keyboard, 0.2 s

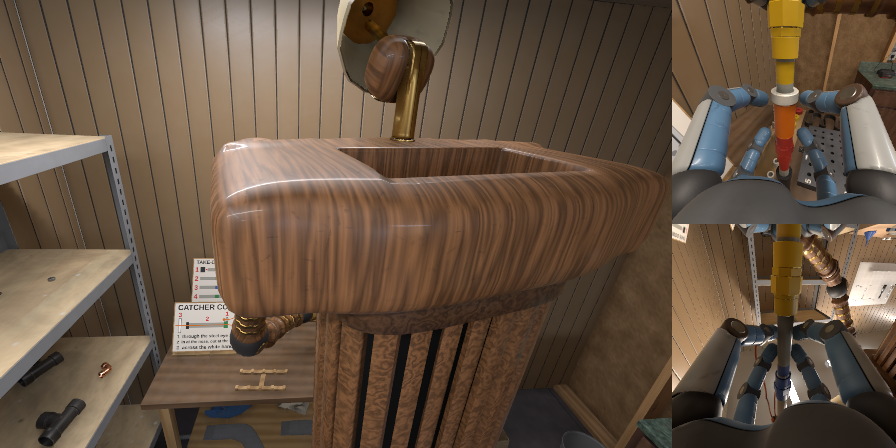R 173 657 1170, -93 0 -37, 27 -69 -68, 27, tips 0 -23 178, 24 3 178, 2 23 178, -22 -3 178. L 164 854 1166, 91 0 40, 29 -71 -64, 68, tips 0 44 179, 43 0 178, 0 -44 178, -43 0 179. Base. Camera 1127, 2 39 92, 100 -5 0

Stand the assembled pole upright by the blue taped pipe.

R> x15 L> d3 f1 s1 x8 thumb 0 -4 0 index -4 0 0 middle 0 4 0 ring 6 0 0
